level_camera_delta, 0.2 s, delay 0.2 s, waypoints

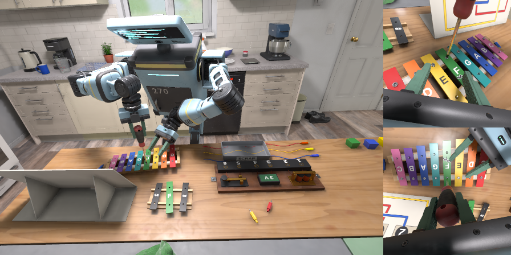R -241 434 659, 1 100 -3, 95 0 31, 32. L -200 565 706, -53 54 -65, -77 0 63, 60. Base. Camera 637, -3 53 85, 100 5 0

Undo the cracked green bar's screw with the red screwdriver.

R500493499500504500468 L501500500501499501500 B500500500
